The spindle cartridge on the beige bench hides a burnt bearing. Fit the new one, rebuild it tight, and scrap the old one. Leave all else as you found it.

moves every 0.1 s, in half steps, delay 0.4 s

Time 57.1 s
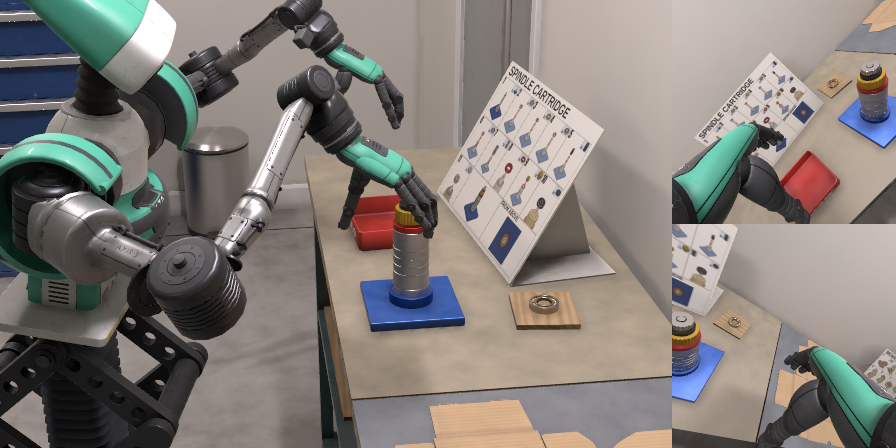C524 R518661603500600500599500488096t515488623i521606624m504606625r487607622l472604602e460651537 L512661708500600499401500512096t515512623i521394624m504394625r487393622l472396602e439655766

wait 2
Ri501500500r500489501l500498501
Ri502500500m501500500r500458494l502476507
Rm502500500r502436467l506446496
Rm502500500r503448447l507438468
Ri501500500r502476456l504462454
Rl502488462
Rl500500484
Rr500501495l501500495
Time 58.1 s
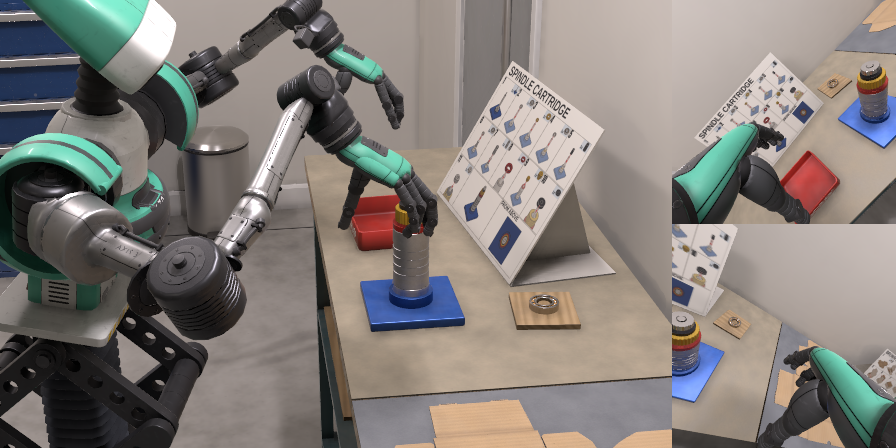C524 R518661603500600500599500488096t515488623i523605624m505606625r488564614l474578609e460651537 L512661708500600499401500512096t515512623i521394624m504394625r487393622l472396602e439655766

Rr500500498
Rr500500498 Li501500500r500511501l500502501
Rr500500498l500500499 Li502500500m501500500r500542494l502524507
Rr500500498 Lm502500500r502564467l506554496
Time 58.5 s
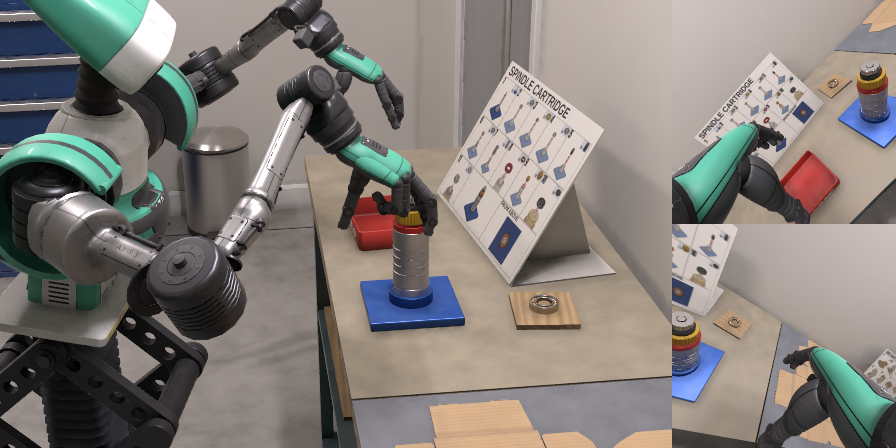C524 R518661603500600500599500488096t515488623i524605624m506606625r490540570l479539562e460651537 L512661708500600499401500512096t515512623i521394624m504394625r487393622l472396602e439655766

Li502500500m502500500r503552448l507562468
Ll504538454
Ll502512463
Ll500499483
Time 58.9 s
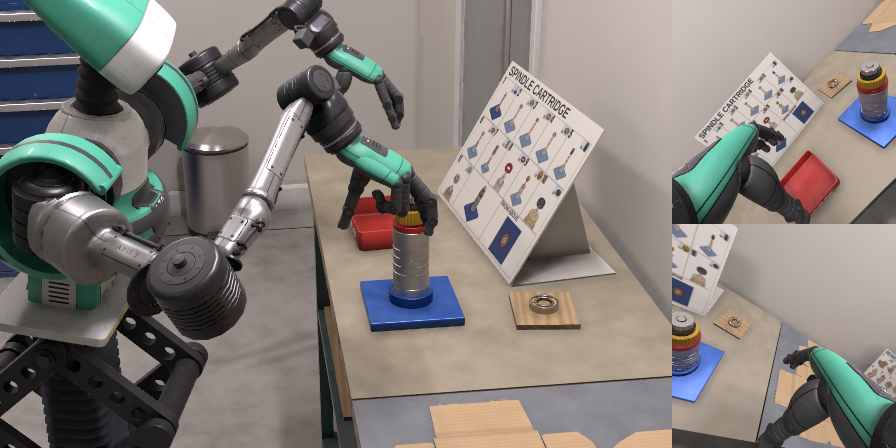C524 R518661603500600500599500488096t515488623i524605624m506606625r490540567l479539560e460651537 L512661708500600499401500512096t515512623i522395624m504394625r487409622l472402605e439655766

Li500502501r500499495
R490498494500496500500 L502498488500510500500t500494501i500509501m500506500
R473498485500490500500e470486470 L509498471500524500500t500489501i500514501m500512500e500468503
R458496475500482500500e452484455 L513498453500538500500t500489501i500512500m500512500e532500490
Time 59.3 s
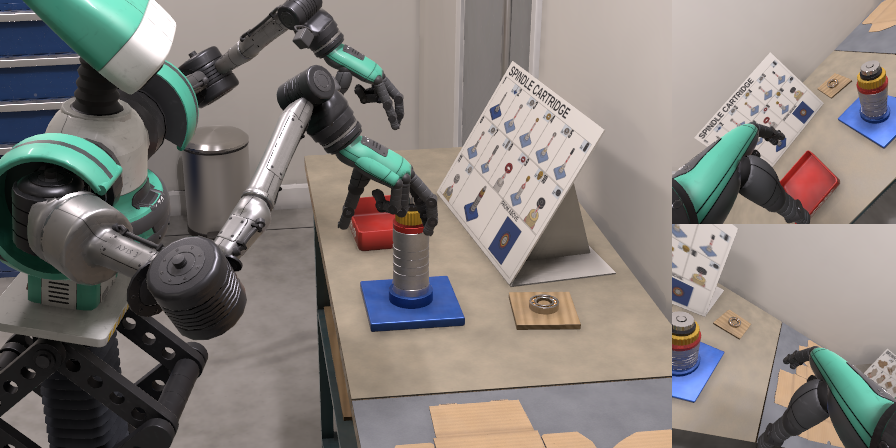C524 R518661603500600500599500488096t515488623i524605624m506606625r490540566l479539559e460651537 L512661708500600499401500512096t515512623i524395624m506394625r490461571l478461565e439655766

R446494468500478500500 L517496436500552500500t500487500i500510499m500512500e575550466
R450496469500478500500 L523496420500562500500t500487500i500511500m500512500e593560450
R464498478502484501500 L525496417500564500500t500487500i500511500m500512500
R477500486502490501500 L524498418498564499500t500494500i500506500m500511500
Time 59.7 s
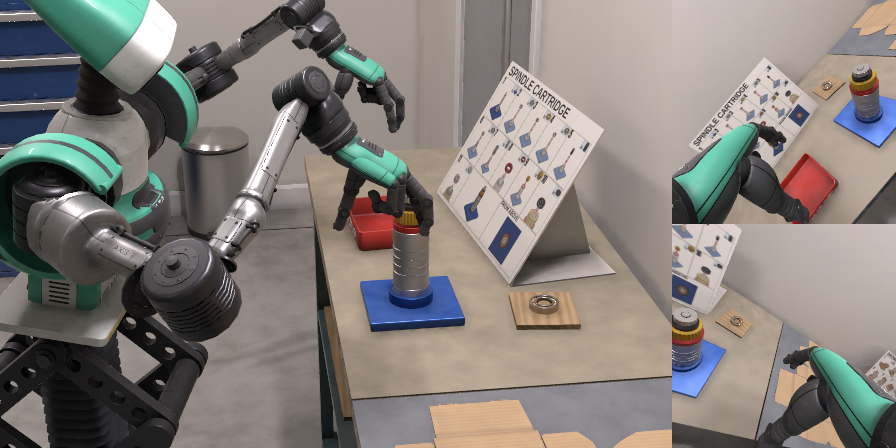C524 R515661602500600500600500491096t515488623i524605624m506606625r490540566l479539559e457650534 L513661706499600500402499521090t515507624i524404626m506400625r490460567l478461560e439652767

L523498420498566499500t500496500i500504500m500505500
L523496420500566500500t500497500m500503500
L524496418500566500500t500501500i500501500
L524496418498564499500t500495500i500503500m500504500r500500499l501500499
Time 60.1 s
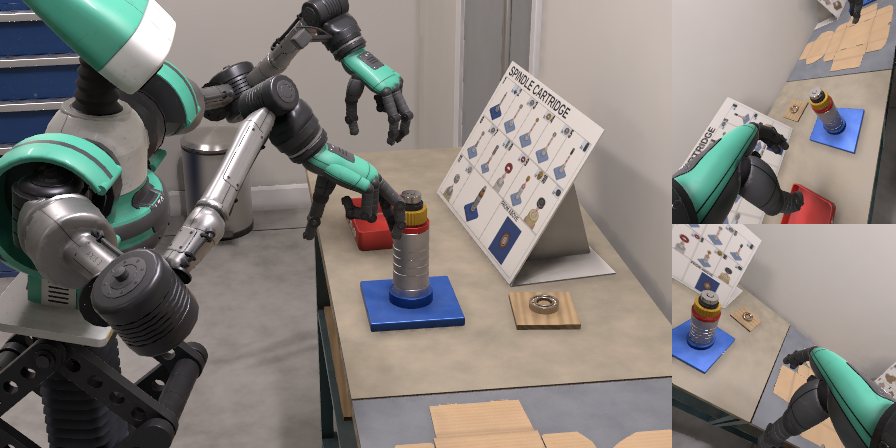C524 R505660595501600500600499506096t515488623i524605624m506606625r490540566l479539559e446649525 L518660690499600500420499560060t515491624i524418625m506415625r490460566l478461560e458662757

L523496420498564499500t500498500i500501500m500501500
L520496423500562497500t500493500i500503500m500503500
L519496427500560497500t500499500i500499500m500498500
L516498440500550500500t500501500e532464440
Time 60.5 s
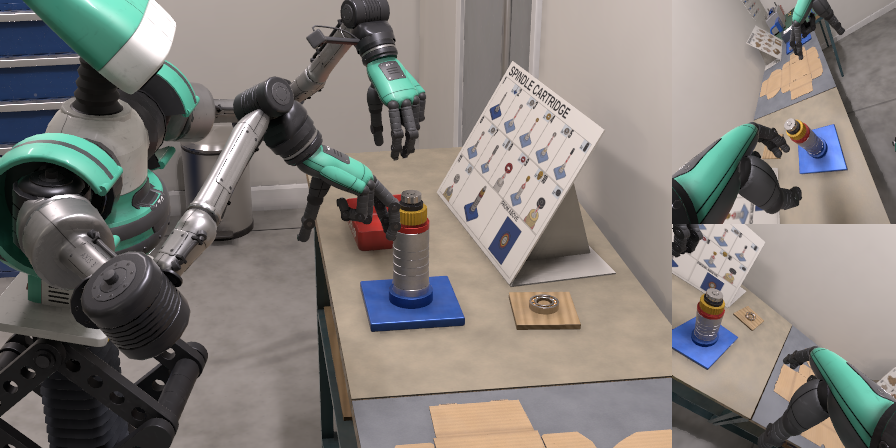C524 R504661595500600500600500508096t515488623i524605624m506606625r490540566l479539559e444650524 L523659672499600500459499591051t515487624i524422625m506421625r490460566l478461560e474665741

L513498456500536500500i500498500e519464461
L508498475498520499500
R499498502
hold
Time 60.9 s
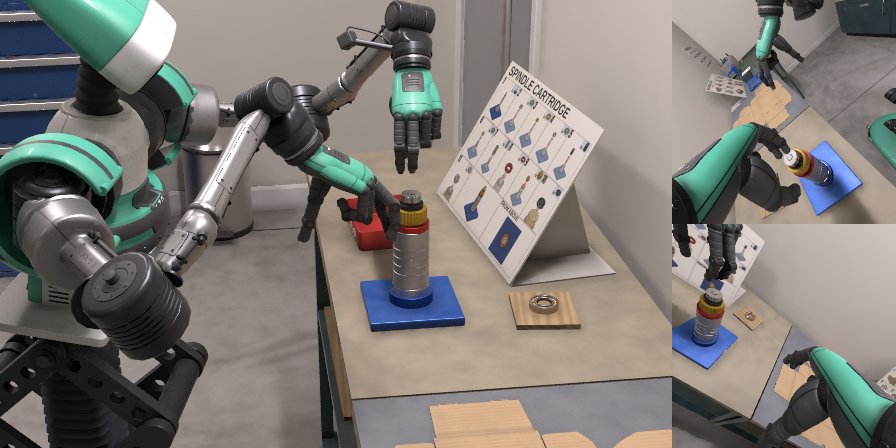C524 R504661595500600500600500508096t515488623i524605624m506606625r490540566l479539559e444650524 L528659655500600500506500600044t515482624i524424625m506423625r490460566l479461559e486662723

hold
L500502500
L497522497
L494544498
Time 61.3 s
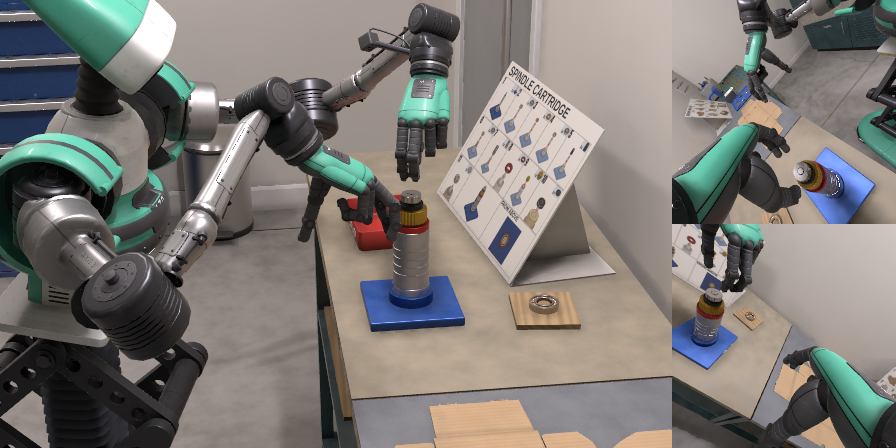C524 R504661595500600500600500508096t515488623i524605624m506606625r490540566l479539559e444650524 L530659648500600500523500597048t515485624i524422625m506421625r490460566l479461559e489657717

L494552501
L499544502
L500524500
L500508500
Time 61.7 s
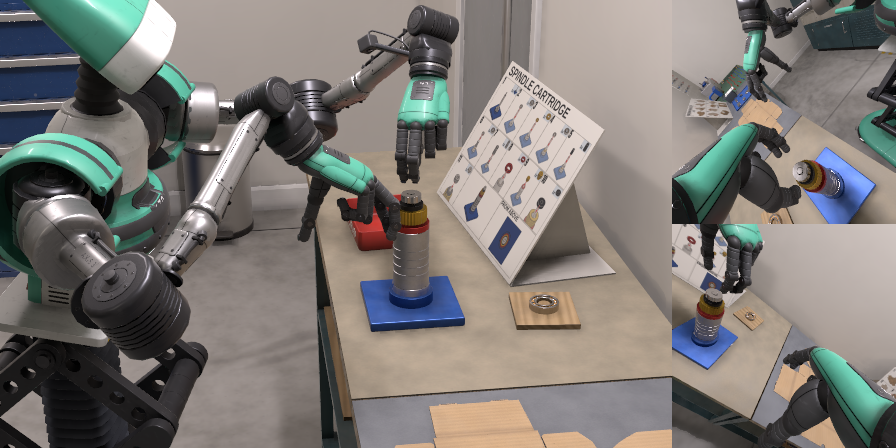C524 R504660595500600500600500508096t515488623i524605624m506606625r490540566l479539559e444650524 L530661648500600500523500597049t515485624i524422625m506421625r490460566l479461559e489659717

hold
hold
Lt500497500i500503500m500503500
Lt500491500i500508500m500509500
